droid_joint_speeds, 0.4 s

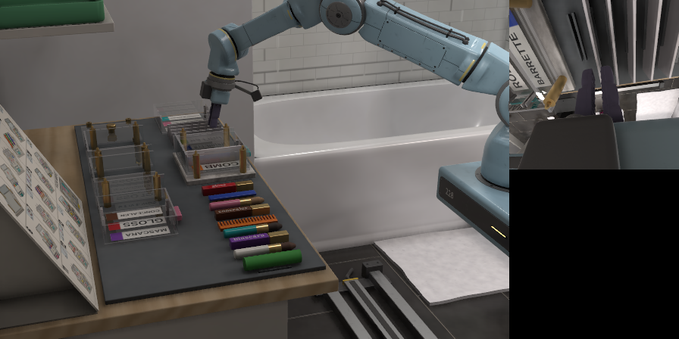R joints 38 62 -13 57 8 64 -73, 596 -466 70, 22 0 -97, -1 -100 -1, 8. Torso joints 505. Base. Camera 966 1194 665, -25 -88 -39, -96 28 -1

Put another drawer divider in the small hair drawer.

[-0.02, 0.18, -0.01, -0.25, -0.04, 0.09, 0.06, 0.88, 0.000, 0.000, 0.000, 0.000]
